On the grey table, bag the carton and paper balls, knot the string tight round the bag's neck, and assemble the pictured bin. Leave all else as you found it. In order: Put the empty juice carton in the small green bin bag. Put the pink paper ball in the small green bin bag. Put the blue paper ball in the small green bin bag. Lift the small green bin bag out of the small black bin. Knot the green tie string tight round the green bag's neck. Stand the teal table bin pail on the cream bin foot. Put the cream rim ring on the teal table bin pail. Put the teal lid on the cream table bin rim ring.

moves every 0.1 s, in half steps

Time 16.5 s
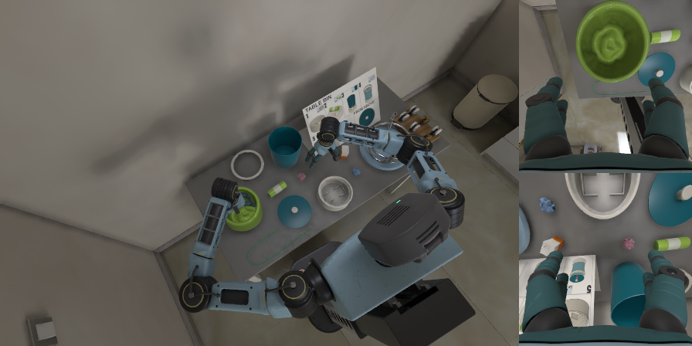C566 R541777388500600500412500453112t519434631i519566631m481566631r481434631e614729365 L452755323500600500588500547112t519566631i519434631m481434631r481566631e437709249

R502498499 L502498499
L504498499
L510500499501500496500
R501500498 L518502499501500489500
L532504501503500480500e499498498
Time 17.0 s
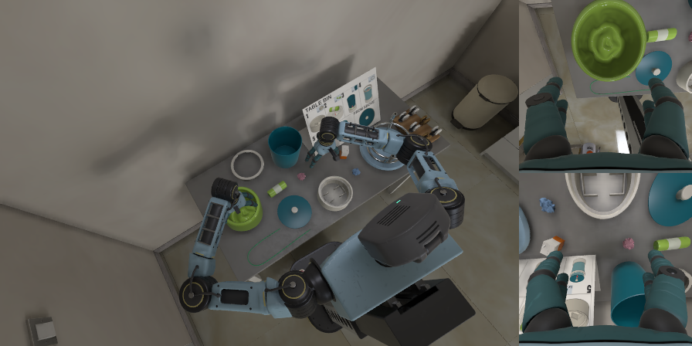C566 R541777388500600500412500453112t519434631i519566631m481566631r481434631e614729366 L454755324504600500588496547112t519566631i519434631m481434631r481566631e437709249

L544504502504498470500e499494498
L559502503505496461500e499492496
L571496506506494450500e499496490
L580488510506490442500e499496490
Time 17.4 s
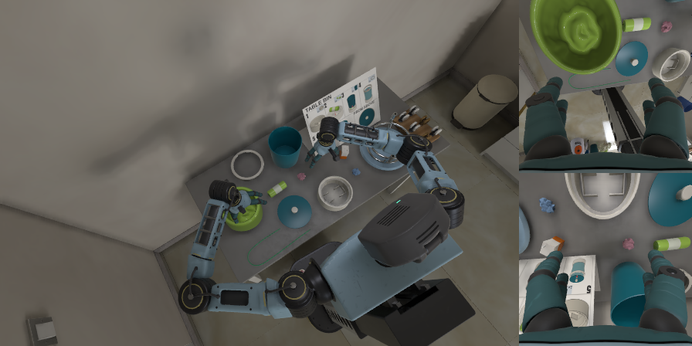C566 R541778388500600500412500453112t519434631i519566631m481566631r481434631e614729366 L463756324524597503585478549112t519566631i519434631m481434631r481566631e437708247

L586476514507484433500e500494492
L588460522509476424500e499494484
L582442532509466418500e499492484
L570424546507456412500e499490484
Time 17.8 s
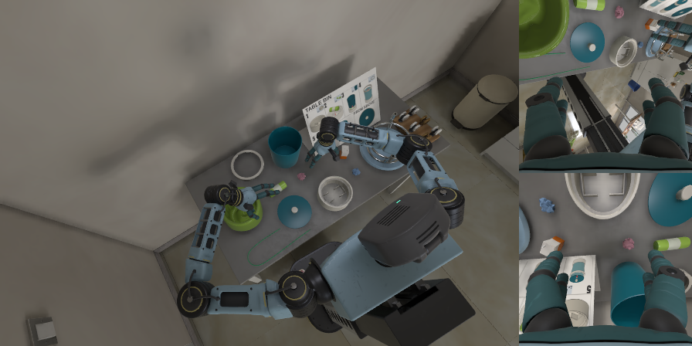C566 R541778388500600500412500453112t519434631i519566631m481566631r481434631e614729365 L481748329565574515555440557112t519566631i519434631m481434631r481566631e437707245

L547408561506444408500e500492479
L518398574504434407500e500490479
L479396585501422404500e501490475
L434402595494412404500e501488475
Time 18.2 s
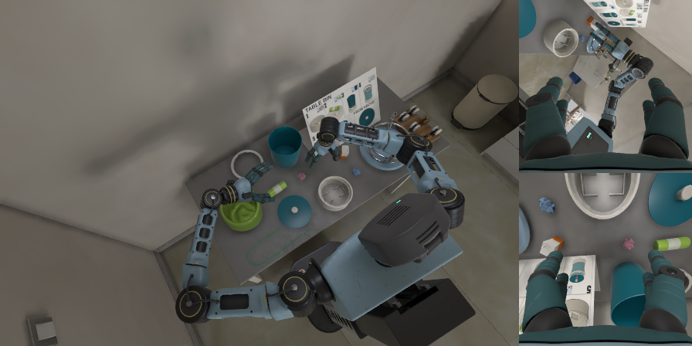C566 R541778388500600500412500453112t519434631i519566631m481566631r481434631e614729365 L483730343582531547491425565112t519566631i519434631m481434631r481566631e437705241

L387418596488402403500e502492472
L343446590478394404500e503494474
L306482572470390405500e503494474
L282524546459388404500e504494472
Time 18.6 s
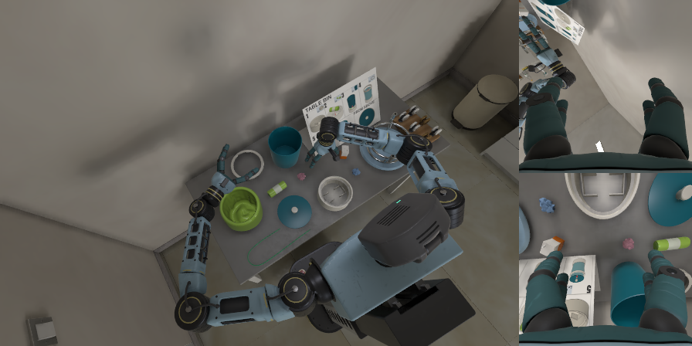C566 R541777388500600500412500453112t519434631i519566631m481566631r481434631e614729365 L455721359547501588420460544112t519566631i519434631m481434631r481566631e437703237

L272570511451388404500e504492470
L279610473442392402500e505494469
L304644435435398400500e506498471
L338662402432404397500e504496472
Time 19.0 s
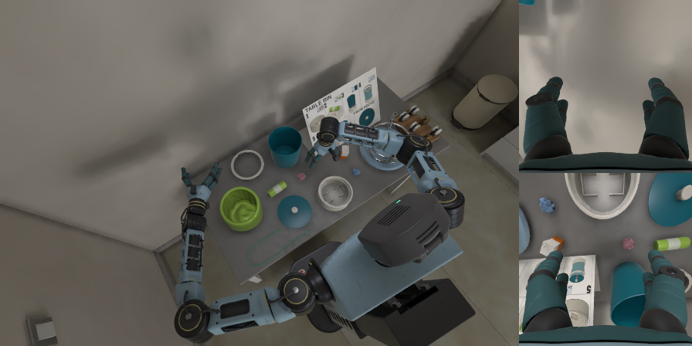C566 R541778388500600500412500453112t519434631i519566631m481566631r481434631e614729365 L420737357498518598401515495112t519566631i519434631m481434631r481566631e439702232

L376648391432408389500e504496480
L413600403437412385500
L454548422446420387500
L490506436452426393500
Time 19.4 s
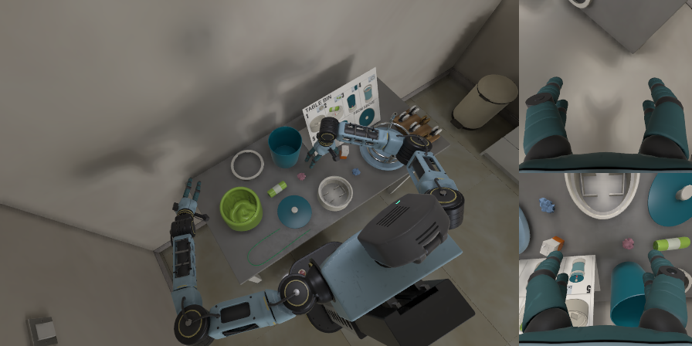C566 R541777388500600500412500453112t519434631i519566631m481566631r481434631e614729366 L401758338479566572454559433112t519566631i519434631m481434631r481566631e439701229

L518484440455434398500
Re498498501 L539468443458440406500e496498516
L554458442459448412500
L565450443460456420500
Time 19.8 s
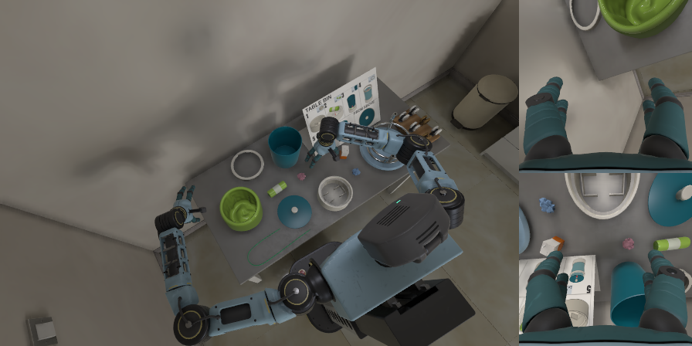C566 R541778388500600500412500453112t519434631i519566631m481566631r481434631e614729366 L407755329498586552508552415112t519566631i519434631m481434631r481566631e439700230

L567442445462466428500
L568438449464474435500
L561438451467480445500
L553442455471486452500
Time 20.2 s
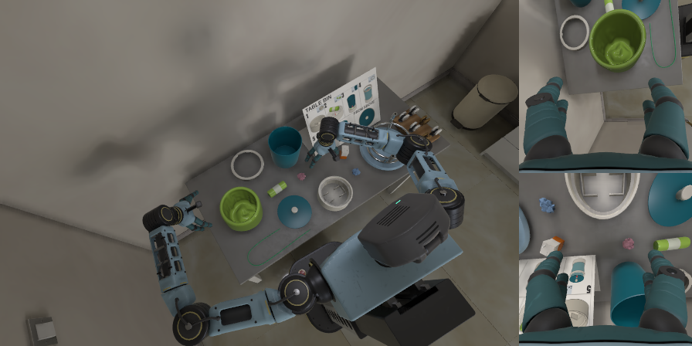C566 R541778388500600500412500453112t519434631i519566631m481566631r481434631e614729366 L420744319528590534542520411112t519566631i519434631m481434631r481566631e438699231

Re498498501 L546448459474490462500e497504511
L536456466479494471500
L528466473484496480500
L518478484490498486500
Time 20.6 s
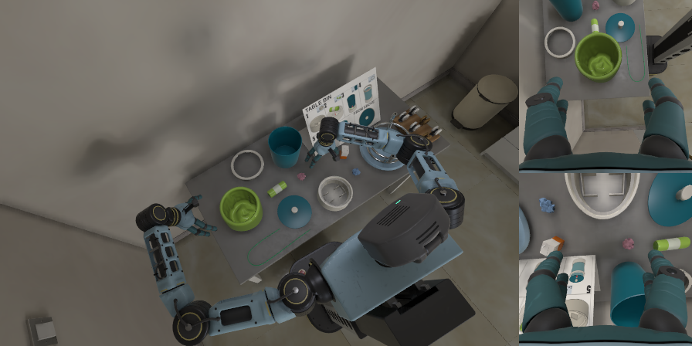C566 R541778388500600500412500453112t519434631i519566631m481566631r481434631e614728366 L426737313542587525547502412112t519566631i519434631m481434631r481566631e438699232

L512488490
L507494496
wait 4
L504498499
L506496498
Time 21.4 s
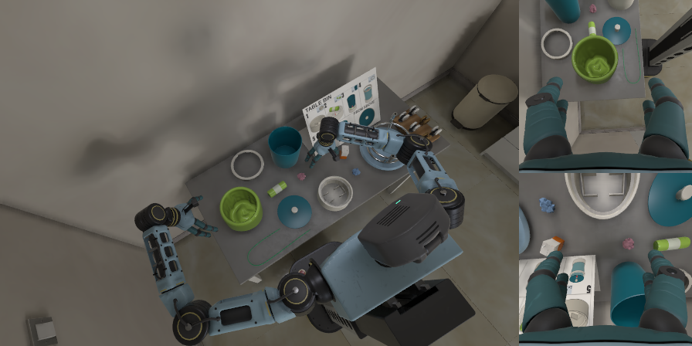C566 R541778388500600500412500453112t519434631i519566631m481566631r481434631e614728366 L426736312544587524547500412112t519566631i519434631m481434631r481566631e438699232

hold
hold
hold
R543496519500512500500t500503500i500497500m500497500r500503500
